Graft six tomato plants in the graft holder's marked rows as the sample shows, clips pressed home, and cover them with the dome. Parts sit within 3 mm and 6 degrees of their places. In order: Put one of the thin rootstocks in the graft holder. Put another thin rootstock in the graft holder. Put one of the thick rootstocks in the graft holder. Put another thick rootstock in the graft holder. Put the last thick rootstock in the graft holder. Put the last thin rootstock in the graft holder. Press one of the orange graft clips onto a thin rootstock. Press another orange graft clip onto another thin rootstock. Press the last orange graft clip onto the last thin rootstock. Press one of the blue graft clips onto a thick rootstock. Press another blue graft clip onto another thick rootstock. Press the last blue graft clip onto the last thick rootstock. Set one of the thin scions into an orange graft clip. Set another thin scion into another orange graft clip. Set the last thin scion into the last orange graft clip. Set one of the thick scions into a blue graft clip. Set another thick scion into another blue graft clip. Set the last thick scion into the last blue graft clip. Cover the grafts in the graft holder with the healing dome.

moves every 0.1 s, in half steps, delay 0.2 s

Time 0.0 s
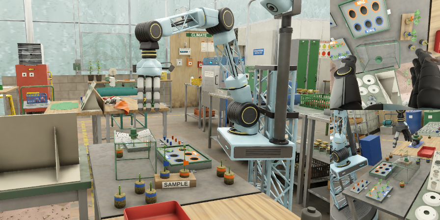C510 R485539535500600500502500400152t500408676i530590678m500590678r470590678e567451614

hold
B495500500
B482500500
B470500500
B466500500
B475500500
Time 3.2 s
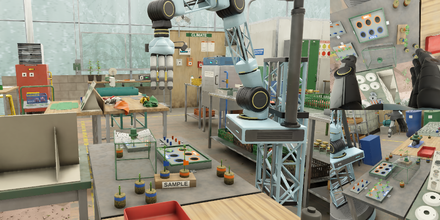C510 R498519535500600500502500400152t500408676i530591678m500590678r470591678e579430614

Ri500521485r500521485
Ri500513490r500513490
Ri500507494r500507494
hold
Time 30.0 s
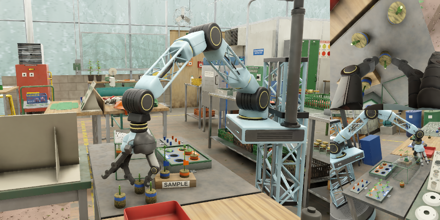C510 R479601484500600500406500533032t500472676i530621660m500527678r470622660e543475562

R499482502t500508498i500494504m500489497r500494504
R500462500i500496503r500495503
R500432500m500489497r500496503
R502406501i500501499r500492505
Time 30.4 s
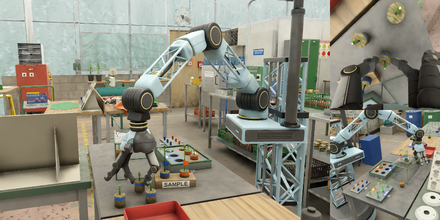C510 R479599484500600500406500533030t500472676i530608670m500526678r470612668e543474562

R503390507501502498500
R506386512501506498500r500497501
R513390524500514500500r500497501
R522396538500522500500r500496502
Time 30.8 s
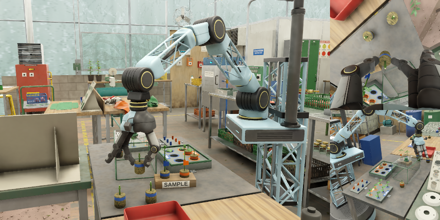C510 R479580485500600500406500534030t500472676i530604673m500526678r470604673e547467566

R535412559500530500500r500494503
R545432575501534498500
R555460589501536498500
R559482597501538498500r500497501
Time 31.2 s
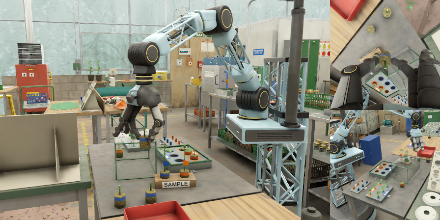C510 R484560494499600499413500549030t500472676i530603673m500526678r470599675e556455574

R560504599501536498500
R559516597501534498500
R558528595501534498500
R557536593503534500500
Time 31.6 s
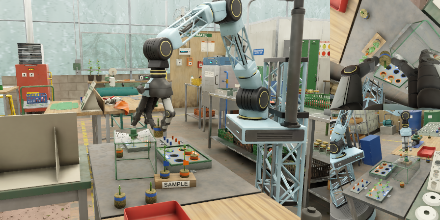C510 R496557513500600499429501570030t500472676i530603673m500526678r470595676e569442587

R556544591503534500500
R554552587501534498500
R547566579501536498500
R541578568501534498500
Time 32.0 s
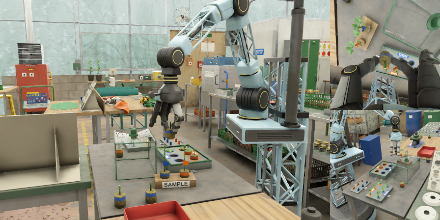C510 R508566532500600499448500585030t500472676i530603673m500526678r470595676e579434596

R530586548503526500500
R518584530502516501500
R508564513500508500500
R504540505
